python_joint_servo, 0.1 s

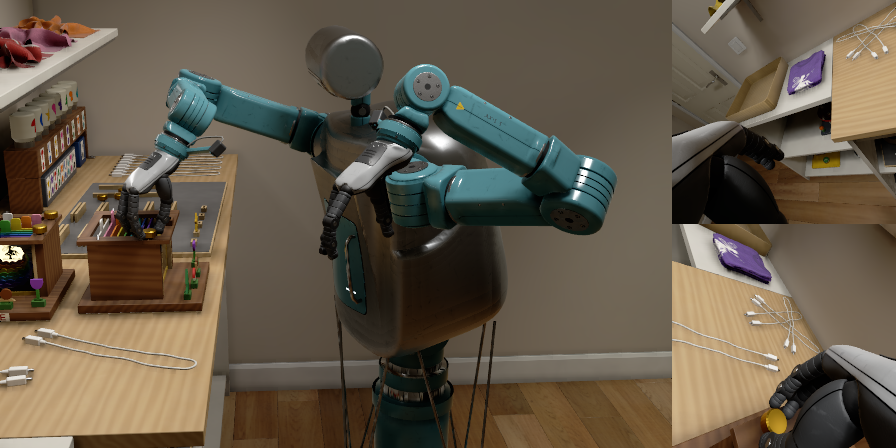R joints 125 13 -91 98 76 -76 69, 538 43 153, 0 -1 -100, 94 34 0, 24, tips 14 28 124, 24 66 125, 6 67 125. L joints 92 123 -32 130 104 -91 39, 297 469 246, 0 0 -100, -91 -42 0, 96, tips 15 12 123, 21 -106 124, 4 -106 125. Torso joints 178. Base. Camera 705 1598 638, -30 -91 -30, -95 31 1
right.servo_j([2.173, 0.225, -1.590, 1.705, 1.319, -1.331, 1.204])
right.gripper.move(0.024)
right.move_thumb(0.014, 0.028, 0.124)
right.move_index(0.024, 0.066, 0.125)
right.move_middle(0.006, 0.067, 0.125)
left.servo_j([1.605, 2.141, -0.566, 2.261, 1.810, -1.593, 0.681])
left.gripper.move(0.096)
left.move_thumb(0.015, 0.012, 0.123)
left.move_index(0.021, -0.106, 0.124)
left.move_middle(0.004, -0.106, 0.125)
torso.move(0.178)
base.move(0.000, 0.000, 0.000)

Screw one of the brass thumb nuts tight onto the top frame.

right.servo_j([2.073, 0.315, -1.509, 1.659, 1.473, -1.144, 0.608])
right.gripper.move(0.016)
right.move_thumb(0.015, 0.031, 0.124)
right.move_index(0.024, 0.062, 0.125)
right.move_middle(0.006, 0.062, 0.125)
left.servo_j([1.604, 2.140, -0.571, 2.264, 1.806, -1.589, 0.683])
torso.move(0.179)
